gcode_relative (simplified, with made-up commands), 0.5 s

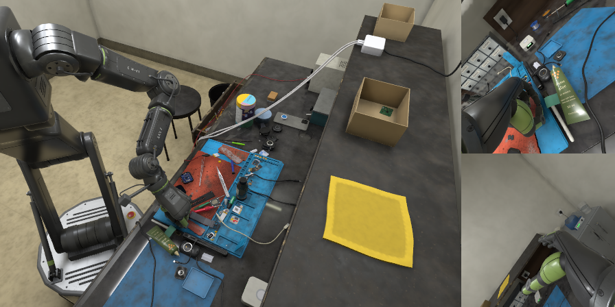R 534 -108 1246, 11 99 0, 99 -11 0, 96, tips 15 -12 123, 21 106 124, 4 106 125, -13 107 122, -28 104 102. L 335 400 770, 0 -1 -100, -79 -62 0, 0, tips 18 -35 106, 19 -54 108, 6 -44 64, -10 -42 58, -22 -41 52. Camera 783 390 1578, -62 25 -74, 34 94 3

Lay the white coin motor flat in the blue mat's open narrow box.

T1 G91 G1 X0.0 Y0.1 Z0.0
T2 G91 G1 X13.6 Y14.6 Z35.0 A1.7 B-2.4 C0.5 S0.1
T2 M100 (thumb) -1.0 2.0 1.1
T2 M100 (index) 0.1 -1.0 1.0
T2 M100 (middle) 0.0 0.1 3.1
T2 M100 (ring) 0.6 -0.1 1.9
T2 M100 (little) 0.6 0.2 1.9
